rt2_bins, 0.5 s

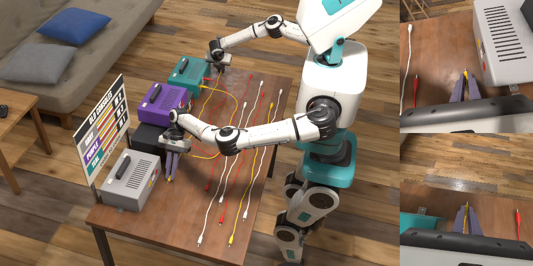R 583 -481 16, 1 -50 -87, -100 -1 -1, 11. L 582 298 17, 0 50 -87, 100 0 0, 11. Base. Camera 115 1309 1343, 23 -68 -70, -95 -31 -1

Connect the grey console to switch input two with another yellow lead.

0 124 140 142 128 127 139 255 123 130 143 128 128 90 255 128 128 128
